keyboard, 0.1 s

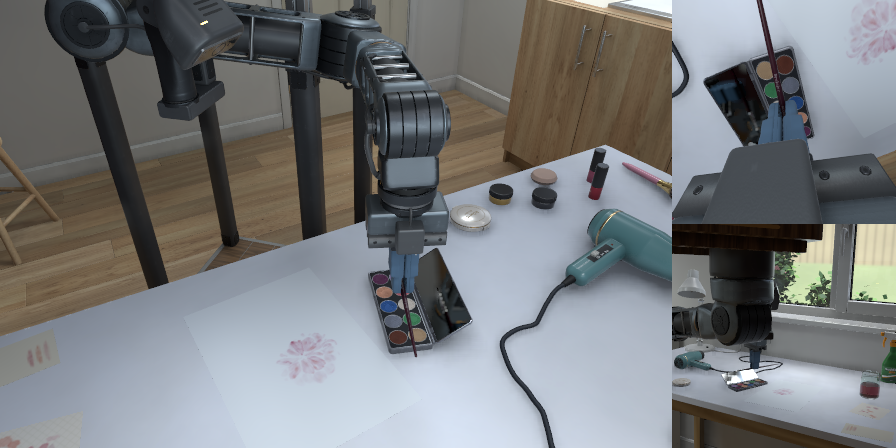R 74 463 526, 0 100 0, -100 0 -3, 6. Camera 545, -2 57 82, 100 3 0

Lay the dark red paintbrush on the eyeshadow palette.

> f2 x6
